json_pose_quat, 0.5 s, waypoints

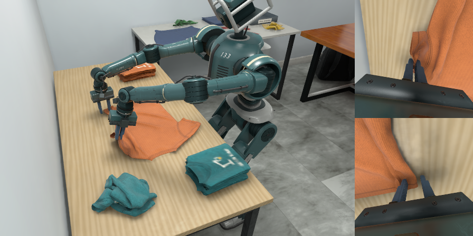R 632 -263 799, -1 -1 -100, 99 13 -1, 34. L 618 59 854, 30 0 -95, -95 1 -30, 6. Base. Camera 723 1043 1619, -30 -76 -57, -93 36 0
{"right": {"position": [0.632, -0.263, 0.799], "rotation": [0.002, -0.658, -0.753, 0.006], "gripper": 0.034}, "left": {"position": [0.618, 0.059, 0.854], "rotation": [0.106, -0.695, 0.703, -0.107], "gripper": 0.006}, "base": [0.000, 0.000, 0.000]}

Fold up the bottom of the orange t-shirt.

{"right": {"position": [0.633, -0.263, 0.793]}, "left": {"rotation": [0.104, -0.695, 0.704, -0.105], "gripper": 0.007}}
